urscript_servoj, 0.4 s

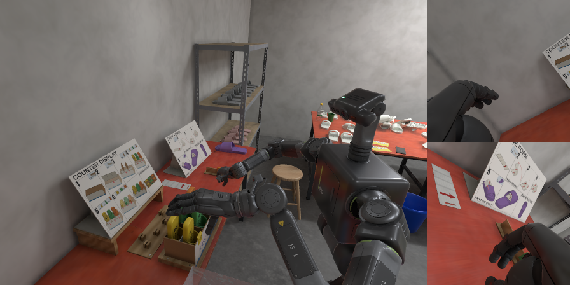R joints 48 60 -65 109 16 -100 98, 458 -428 105, 6 -29 -96, 54 -79 27, 18, tips 15 30 124, 24 63 126, 6 63 125, -10 40 66, -22 39 60. L joints 61 53 -29 122 41 -76 40, 531 255 426, 57 -6 -82, -82 9 -57, 96, tips 15 12 123, 21 -106 124, 4 -106 125, -13 -107 122, -28 -104 102. Torso joints 319. Base. Camera 449 760 867, 5 -92 -40, -100 -6 2
servoj([0.8405, 1.0516, -1.1293, 1.9085, 0.2724, -1.7537, 1.7047]) # right
rq_move(208) # right
set_thumb([0.015, 0.030, 0.124]) # right
set_index([0.024, 0.063, 0.126]) # right
set_middle([0.006, 0.063, 0.125]) # right
set_ring([-0.010, 0.040, 0.066]) # right
set_little([-0.022, 0.039, 0.060]) # right
servoj([1.0688, 0.9322, -0.5006, 2.1215, 0.7171, -1.3322, 0.6898]) # left
rq_move(0) # left
set_thumb([0.015, 0.012, 0.123]) # left
set_index([0.021, -0.106, 0.124]) # left
set_middle([0.004, -0.106, 0.125]) # left
set_ring([-0.013, -0.107, 0.122]) # left
set_little([-0.028, -0.104, 0.102]) # left
set_torso([0.319])
set_base([0.000, 0.000, 0.0000])

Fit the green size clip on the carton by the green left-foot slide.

servoj([0.8189, 1.0813, -1.0981, 1.6606, 0.2849, -1.7597, 1.8037]) # right
set_thumb([0.014, 0.030, 0.124]) # right
set_middle([0.006, 0.062, 0.125]) # right
set_little([-0.021, 0.039, 0.059]) # right
servoj([1.0700, 0.9320, -0.5008, 2.1213, 0.7176, -1.3333, 0.6895]) # left
set_base([0.000, 0.000, 0.0002])
